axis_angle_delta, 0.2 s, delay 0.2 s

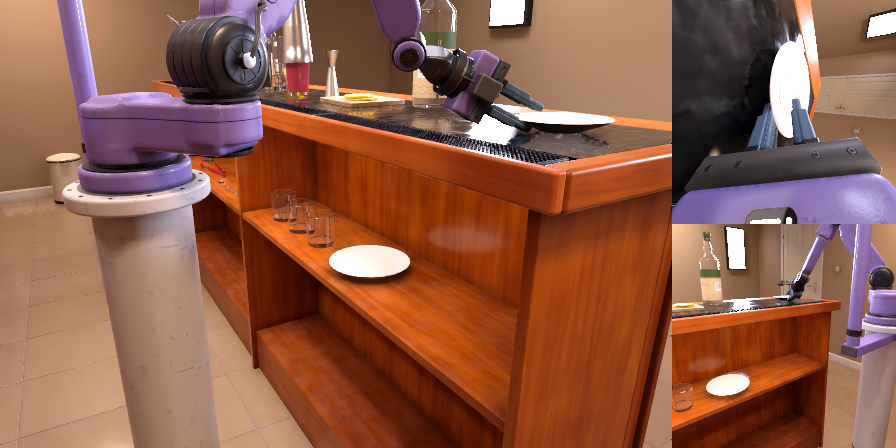R 571 -74 1027, 83 -32 -46, 43 -17 89, 24. Camera -70 -632 1126, 45 83 -32, 88 -48 -2

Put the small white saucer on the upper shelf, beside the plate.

position: 0.1 0.0 0.0; gripper: 0.0
